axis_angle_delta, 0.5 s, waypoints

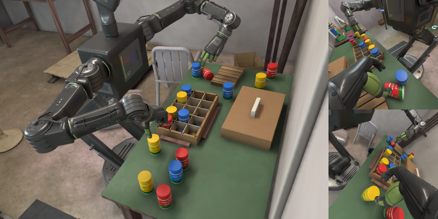R 335 -257 117, 0 0 -100, 4 100 0, 55, tips 15 11 125, 24 82 125, 6 82 125, -10 40 66, -21 39 59. L 356 270 119, -33 6 -94, 19 98 0, 60, tips 15 -9 125, 24 -84 126, 7 -84 125, -10 -40 66, -21 -39 60. Base. Camera 750 -857 821, -39 65 -65, 89 44 -10

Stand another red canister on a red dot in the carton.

right position: 0.0 0.0 0.0; gripper: 5.5; thumb: 0.0 0.0 0.0; index: 0.0 0.0 0.0; middle: 0.0 0.0 0.0; ring: 0.0 0.0 0.0; little: 0.0 0.0 0.0
left position: 0.8 1.4 -4.9; rotation: 0.15 0.28 -0.95 33.8; gripper: 6.0; thumb: 0.0 0.0 0.0; index: 0.0 0.0 0.0; middle: 0.0 0.0 0.0; ring: 0.0 0.0 0.0; little: 0.0 0.0 0.0
base: 0.0 0.0 0.0
